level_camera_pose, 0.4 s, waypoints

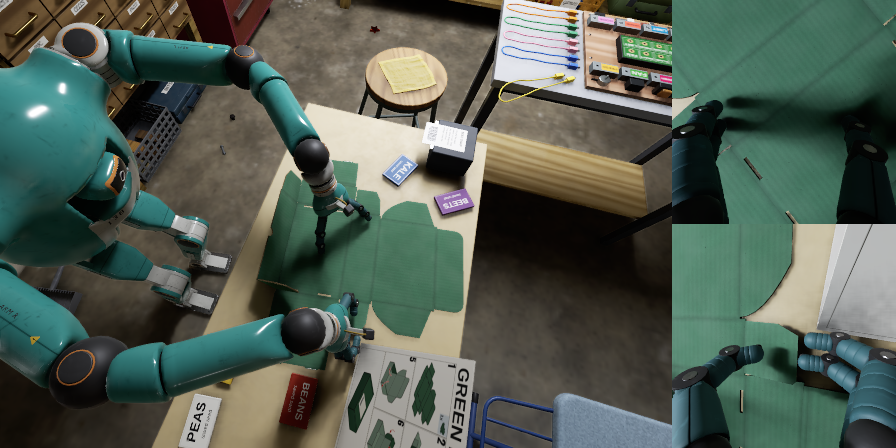R 45 749 94, 41 90 15, -8 20 -98, 36, tips 0 -29 129, 12 27 130, -12 21 128. L 22 749 325, 30 90 -32, -77 3 -64, 126, tips 0 75 146, 12 -74 147, -12 -74 147. Base. Camera 769, 0 91 42, 100 0 0
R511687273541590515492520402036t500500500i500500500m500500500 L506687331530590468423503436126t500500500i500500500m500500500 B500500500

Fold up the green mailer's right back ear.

R513684281540590516493520402040i500500501m500506503 L505692332529590468422503437116t500497501m500507503
